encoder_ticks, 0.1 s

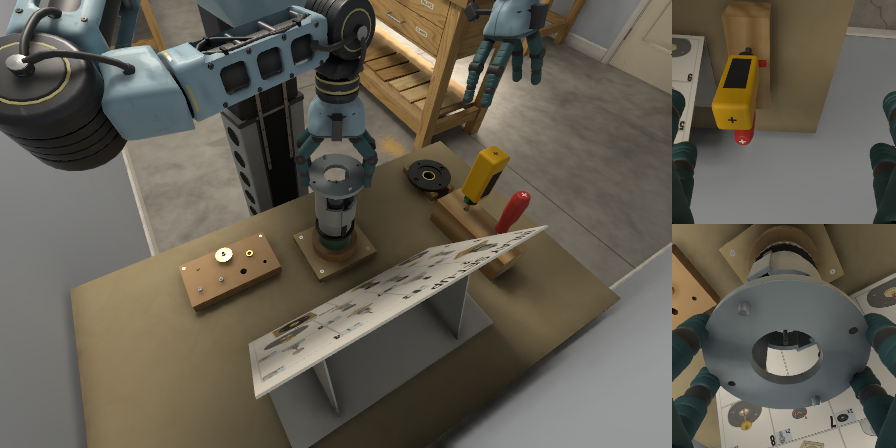R joints 65 46 -83 134 63 -98 37, 337 -132 1047, 10 -9 -99, 67 74 1, 83, tips 19 -47 131, 19 52 132, -19 50 131, -19 -49 132. L joints 65 60 -65 132 67 -90 -32, 426 184 1122, 30 -5 -95, 15 99 0, 112, tips 19 66 131, 19 -66 131, -19 -66 131, -19 66 131. Torso joints 855. Base. Camera 631 -408 1442, -43 42 -80, 67 74 2
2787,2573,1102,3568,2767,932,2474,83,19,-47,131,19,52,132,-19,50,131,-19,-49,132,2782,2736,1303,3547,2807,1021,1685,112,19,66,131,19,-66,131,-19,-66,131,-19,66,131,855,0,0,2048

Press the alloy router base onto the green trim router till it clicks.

2781,2575,1096,3566,2756,939,2472,68,18,-13,126,21,-2,121,-17,-4,119,-17,2,121,2782,2736,1303,3547,2807,1021,1686,112,19,66,131,19,-66,131,-19,-66,131,-19,66,131,855,0,0,2048
